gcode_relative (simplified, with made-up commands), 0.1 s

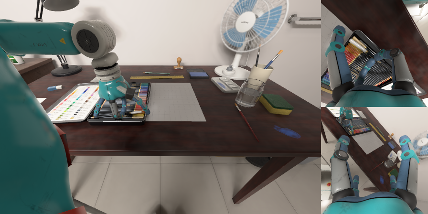R 383 -48 1029, 24 87 -42, 91 -36 -22, 126, tips 0 -73 123, 72 0 123, 0 72 123, -72 0 123. L 259 356 788, 6 -7 -100, -71 -71 1, 2, tips 0 8 111, 79 0 120, 0 -8 112, -89 0 114. Camera 137 62 1042, 56 57 -61, 71 -70 0

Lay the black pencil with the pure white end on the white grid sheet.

T2 G91 G1 X0.2 Y-0.3 Z5.0 A0.0 B0.0 C0.0 S0.0
T2 M100 (ring) 1.5 0.0 1.1
